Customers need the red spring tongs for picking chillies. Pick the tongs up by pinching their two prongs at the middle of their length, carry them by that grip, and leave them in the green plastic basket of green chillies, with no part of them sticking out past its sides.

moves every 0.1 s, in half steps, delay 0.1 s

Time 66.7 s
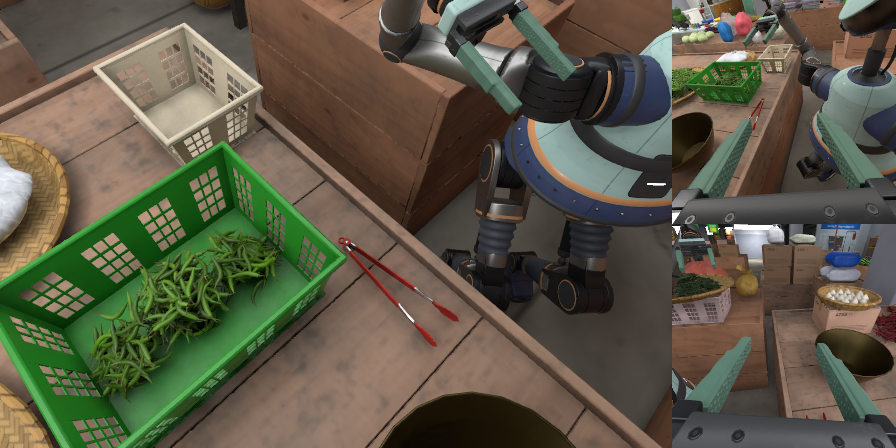C559 R567590344556524421417509444080e540635430 L674583314420541543549505587080e756609324

hold
R488512498503500501500
R471532497504498505500
R453554496508496510500
R440570497514496514500
R433580496519494518500
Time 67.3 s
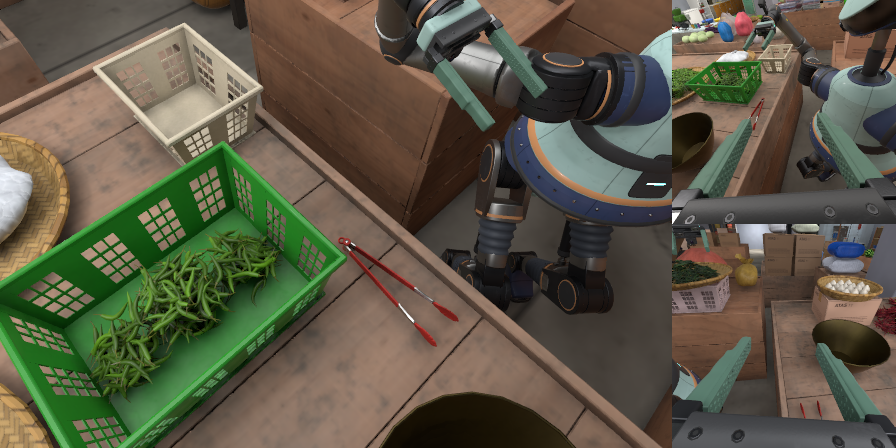C559 R558601344556533424418507443080e540637431 L674583314420541543549505587080e756609324

R432586494522494521500
R434590493525494522500
R436592497525492524500
R438592496526492526500
R444592495526492526500e487488484
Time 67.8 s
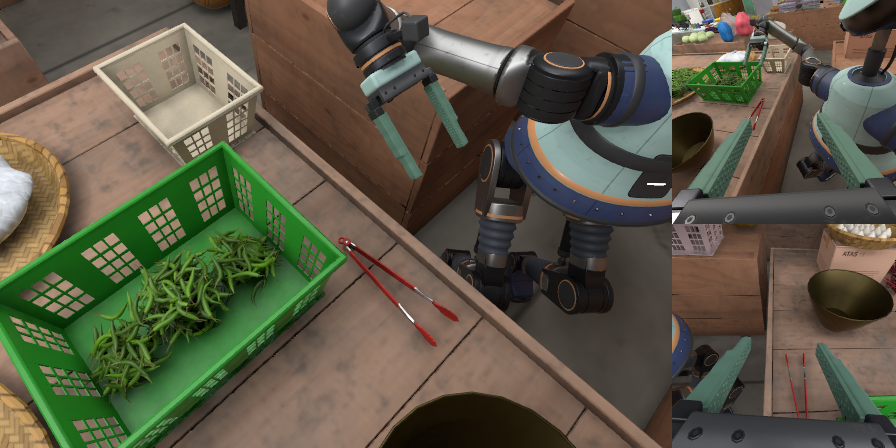C559 R540625342552559438422503438080e538633428 L674583314420541543549505587080e756609324

R446596495526492526500e486488482
R448596496524494527500e490488487
R455598495523494525500e490486487
R460602493523494523500e494488490
R468604492522494521500e494494490
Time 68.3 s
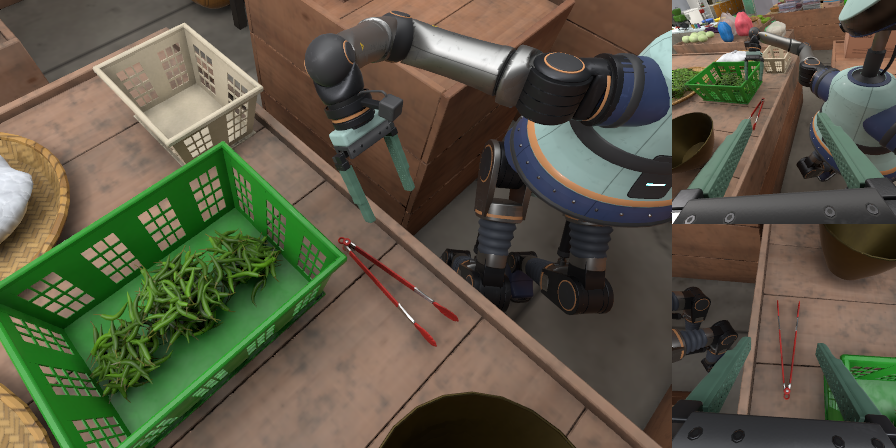C559 R527652341539582458426501433080e535630424 L674583314420541543549505587080e756609324

R479600491519494520500e494492490
R488592492515496515500
R496574491509496511500
R500548496505498507500
hold
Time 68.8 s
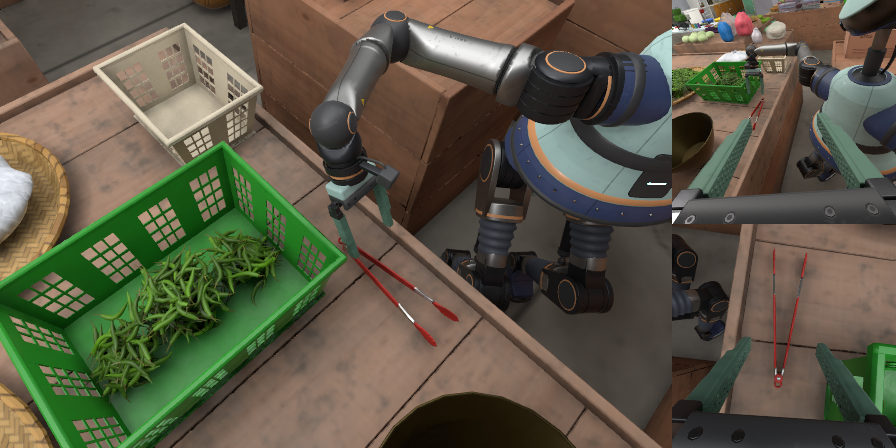C559 R524674339530590470429500429080e534629422 L674583314420541543549505587080e756609324

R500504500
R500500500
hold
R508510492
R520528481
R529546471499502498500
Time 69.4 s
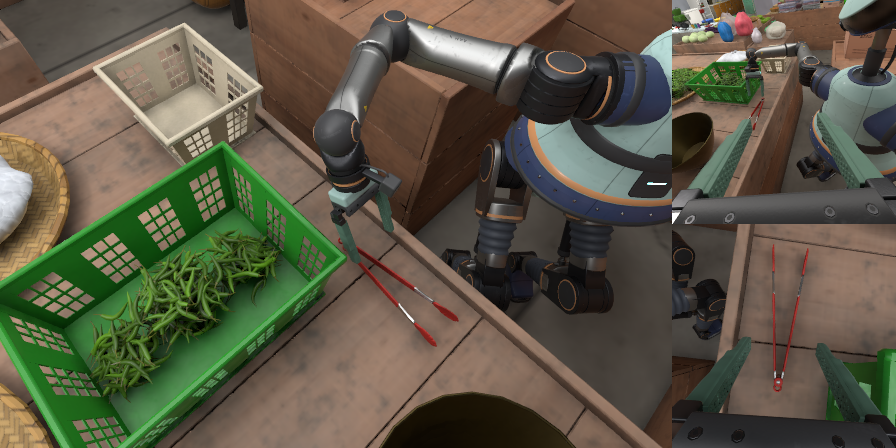C559 R527679336530590470429500430080e533629422 L674583314420541543549505587080e756609324

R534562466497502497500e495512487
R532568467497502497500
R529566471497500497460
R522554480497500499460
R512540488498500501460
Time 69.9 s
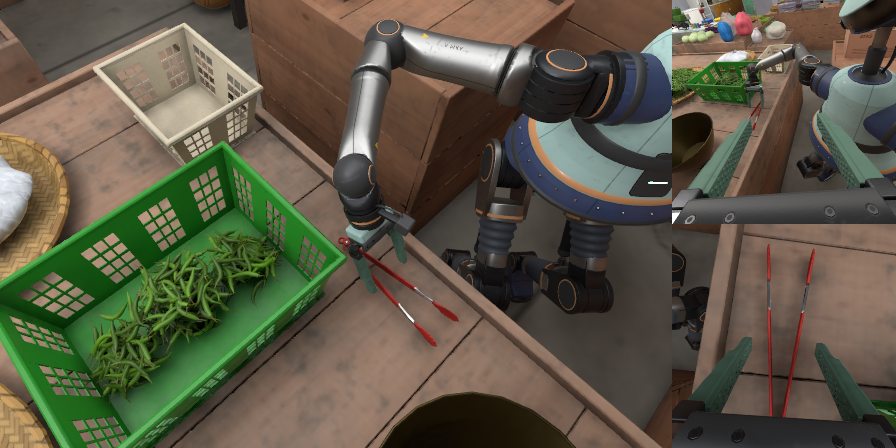C559 R534694329532589468428500430068e531630417 L674583314420541543549505587080e756609324

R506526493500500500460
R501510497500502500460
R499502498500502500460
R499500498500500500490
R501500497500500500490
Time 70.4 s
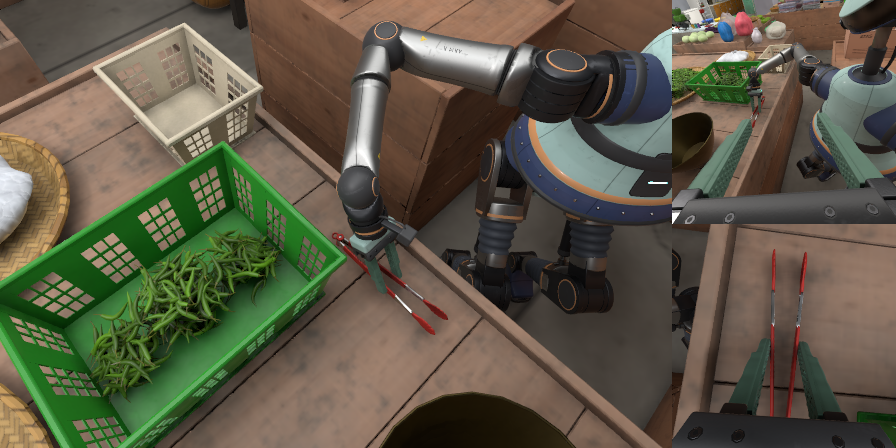C559 R535698328532589468428500430033e531629416 L674583314420541543549505587080e756609324

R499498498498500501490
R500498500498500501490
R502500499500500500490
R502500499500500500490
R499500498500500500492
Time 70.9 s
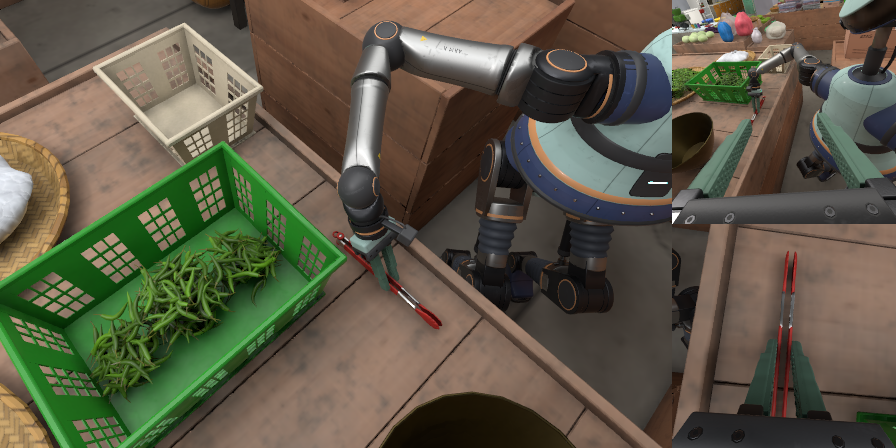C559 R535698328531589468428500430014e531629416 L674583314420541543549505587080e756609324

R499500498500500500493
R500500500500500500494
R500488500500500500495
R501472502500500500495
R501454502e504504509
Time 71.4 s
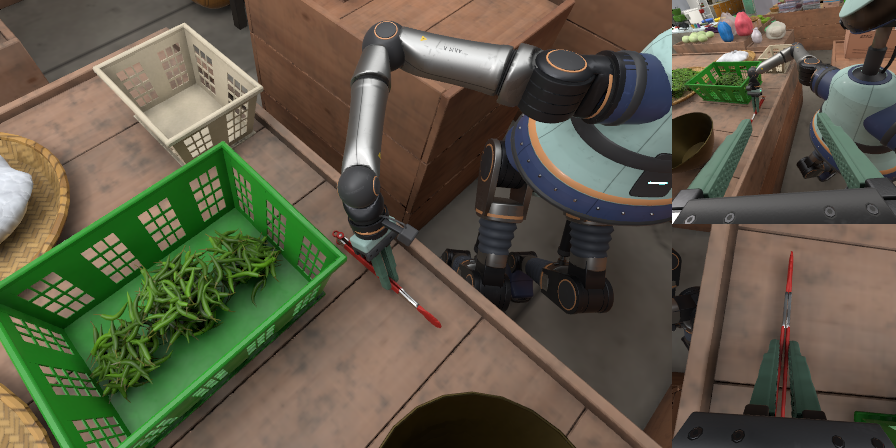C559 R535695328531589468428500430010e531629416 L674583314420541543549505587080e756609324

R500438500e503506507
R498426501
R498418501
R496422500
R492434497
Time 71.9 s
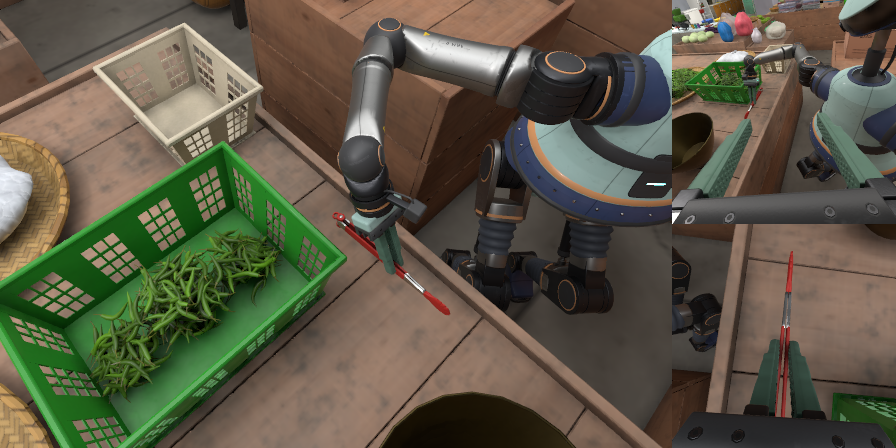C559 R534673328531589468428500430010e531629417 L674583314420541543549505587080e756609324

R493456499
R497482499
hold
hold
R498496501
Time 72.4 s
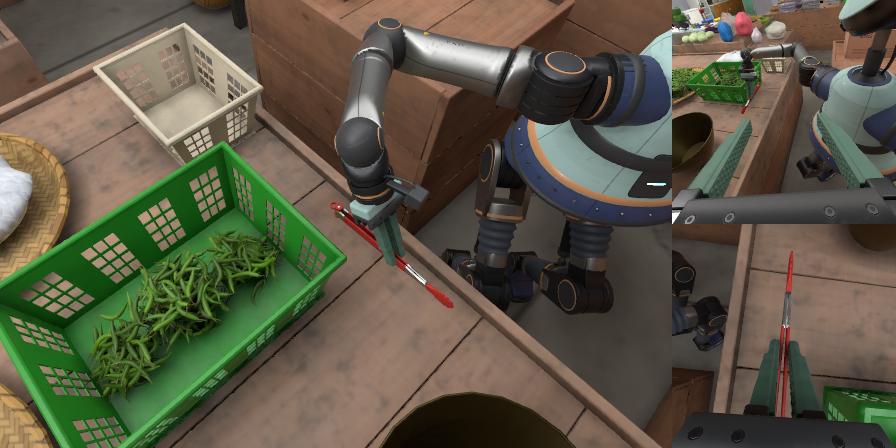C559 R533670328531589468428500430010e531628416 L674583314420541543549505587080e756609324

R489472500500504500500e498506494
R477446497500508500500
R462430492500518500500
R449428491498526501500
R440440491497532499500
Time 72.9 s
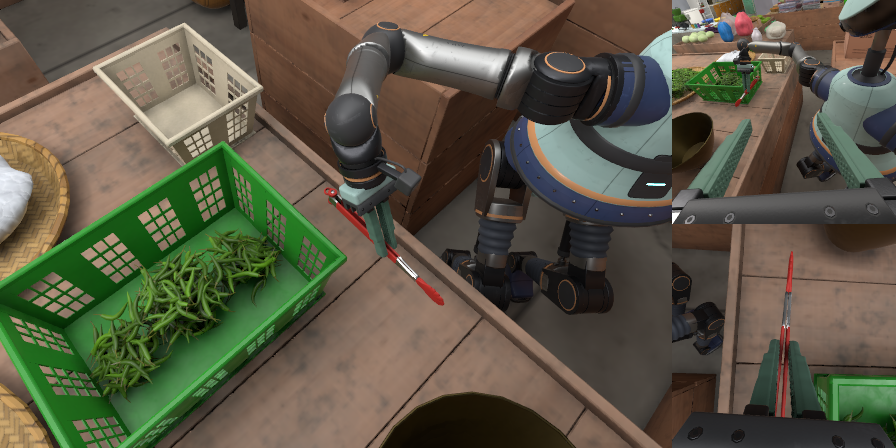C559 R525656327527589463420500440010e529628412 L674583314420541543549505587080e756609324

R437452490497536499500
R435466490498536501500
R437474490498536501500
R440480491498536501500e497500488
R442484490496536502500e498502490
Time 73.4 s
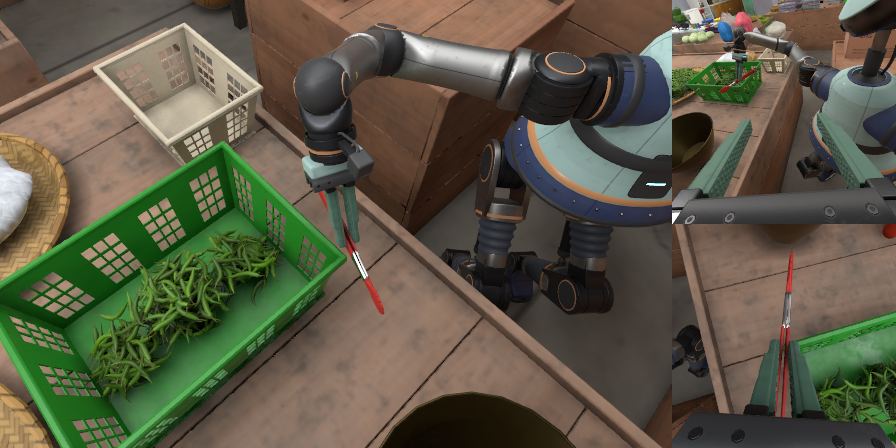C559 R508647324514588455405500470010e528626408 L674583314420541543549505587080e756609324

R442490492496536500500e498500494
R443494494496536500500e498496496
R445496493498536501500e497498493
R445496493498538501500e497498488
R445496493498536501500
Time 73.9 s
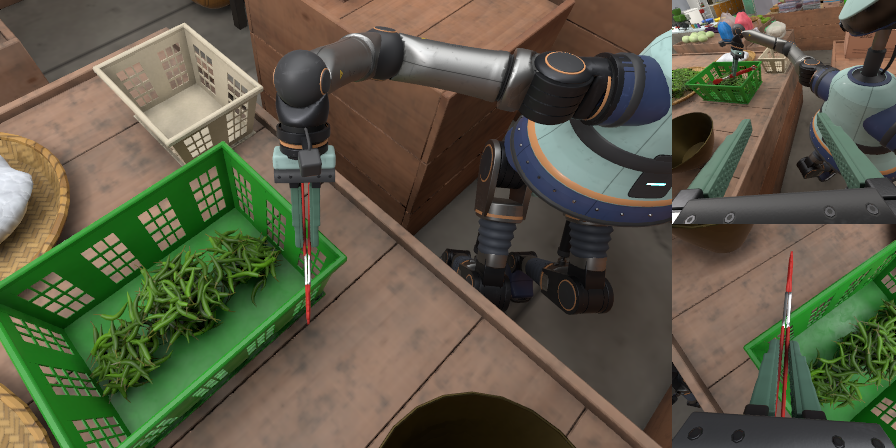C559 R493645322497587451400499504010e527626406 L674583314420541543549505587080e756609324

R445498493496536502500
R444500495498536501500
R444498495498536501500
R443498494498536501500
R441498494498536501500
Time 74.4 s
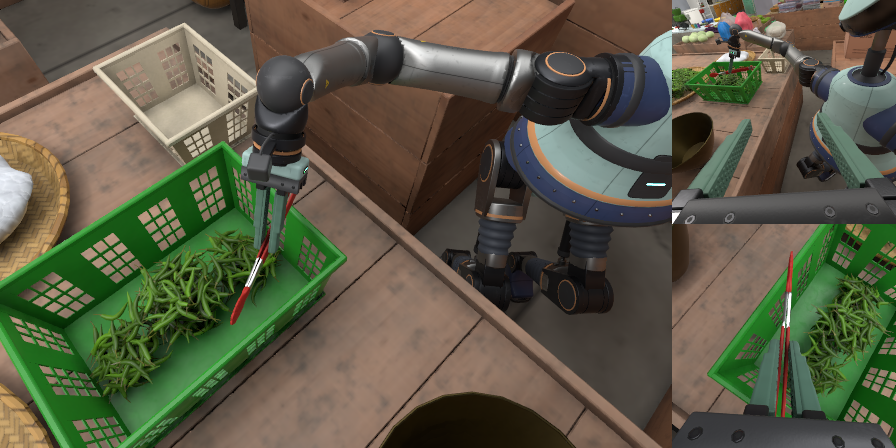C559 R478645320481586453407500537010e526624401 L674583314420541543549505587080e756609324

R441498494500536500500
R438498496500536500500
R433500496501536502500
R428500493501536502500
R418506491500536500500
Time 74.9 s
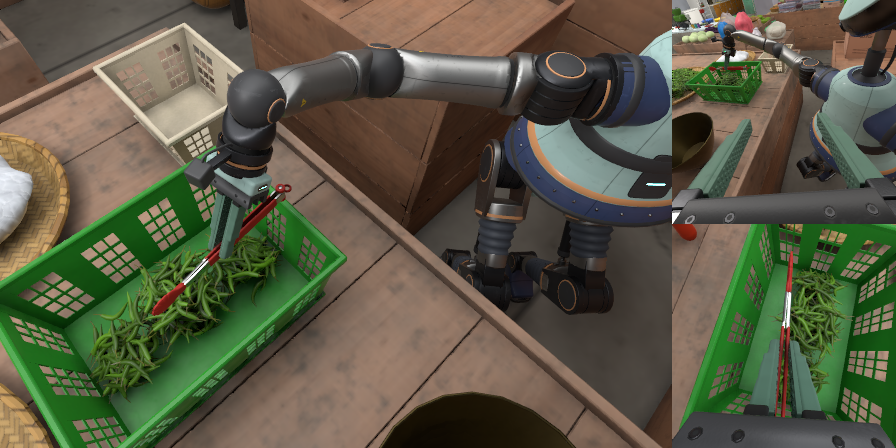C559 R460645319467586462425500566010e524623388 L674583314420541543549505587080e756609324

R414514492500534500500
R423538493500526500500
R439558493501518502500
R464564496
R487562499
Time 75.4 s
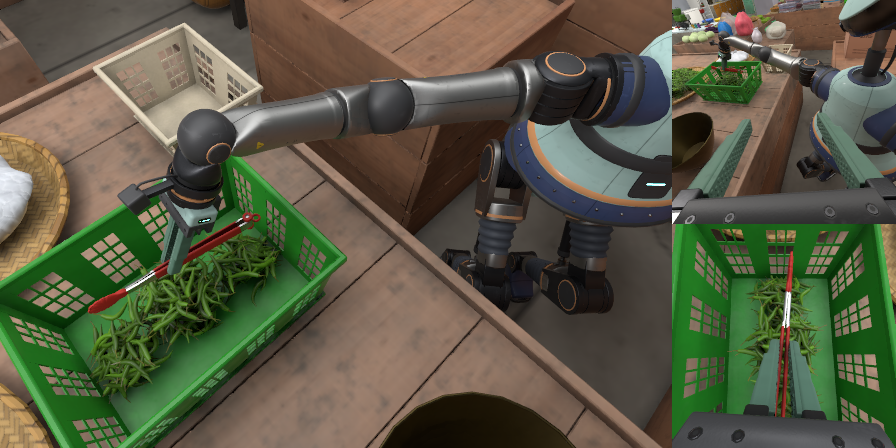C559 R443657317460587471441500581010e526622369 L674583314420541543549505587080e756609324

R497550503
R501536502
R502518499
R502506499
hold
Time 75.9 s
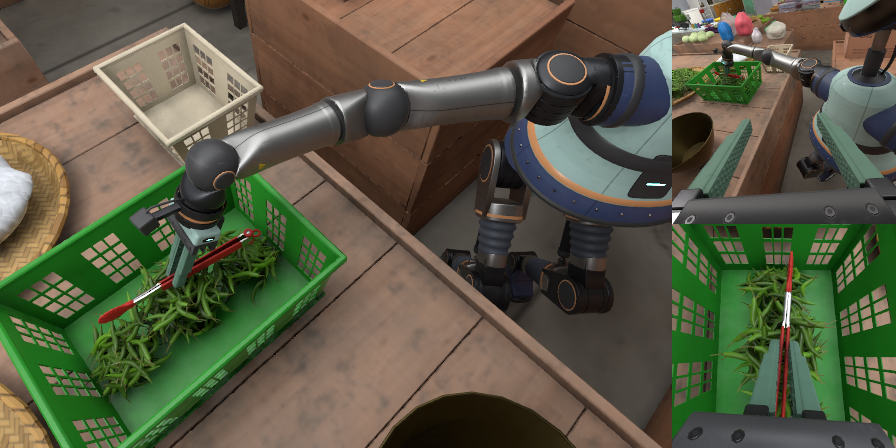C559 R442665317460587471441500580010e525626373 L674583314420541543549505587080e756609324

hold
R500498500500500500540
R500498500500500500540
R502500499500500500540
R502500499500500500531
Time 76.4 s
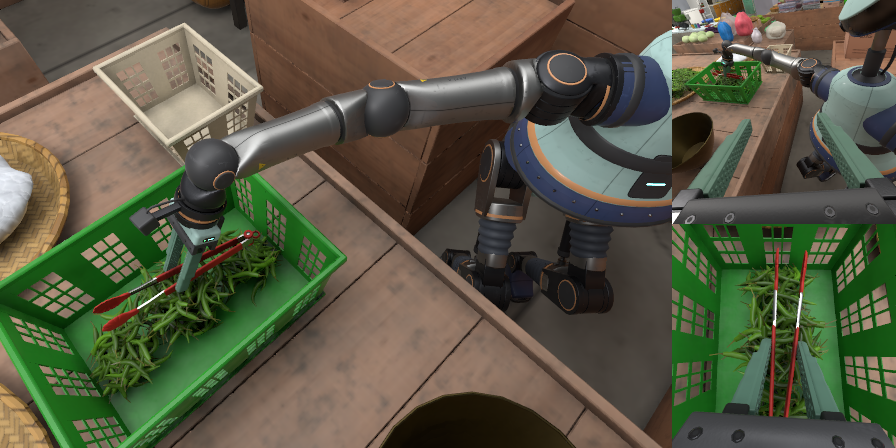C559 R442665317460587471441500580042e525626373 L674583314420541543549505587080e756609324

hold
hold
hold
hold
R500496500500500500518
R505476502
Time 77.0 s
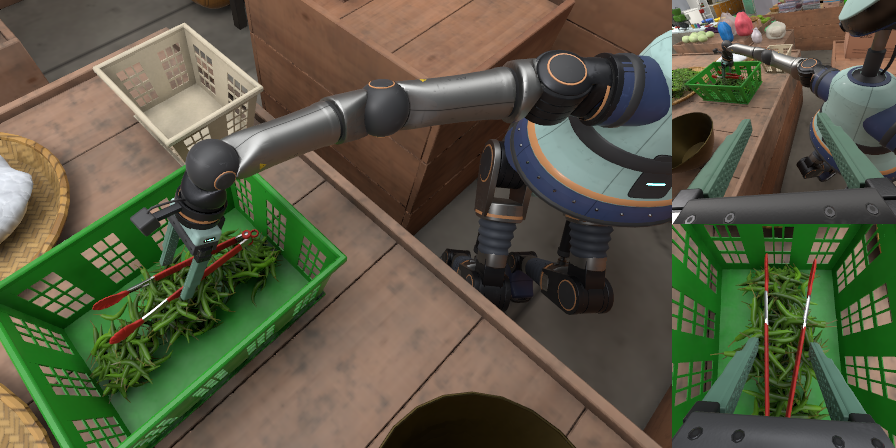C559 R442665317460587471441500580071e525625373 L674583314420541543549505587080e756609324

R514450507
R528426514501500497500
R541412520
R554410525501500497500
R560418529503502497500
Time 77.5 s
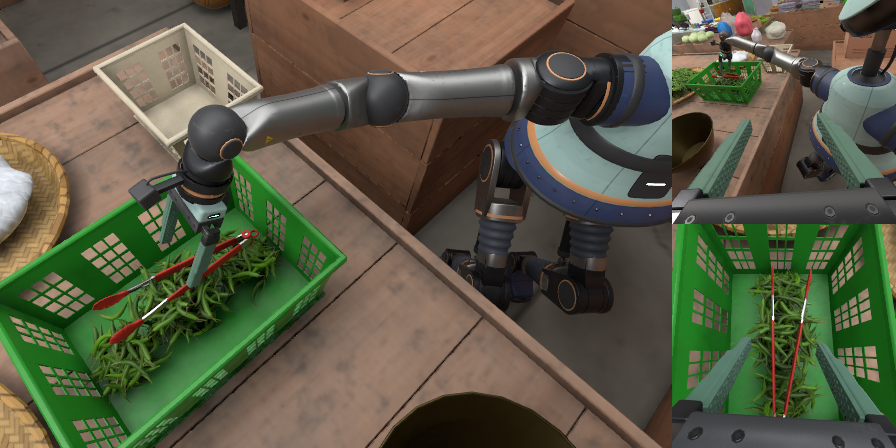C559 R449648320461587471440500580080e525623380 L674583314420541543549505587080e756609324

R559434527
R553450523
R532472515
hold
R502502499
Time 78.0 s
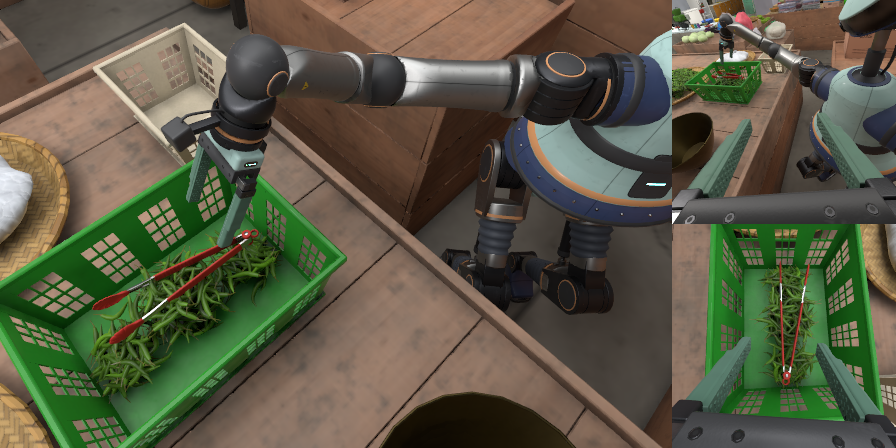C559 R462634326461588472441500581080e524622386 L674583314420541543549505587080e756609324

hold
hold
hold
hold
hold
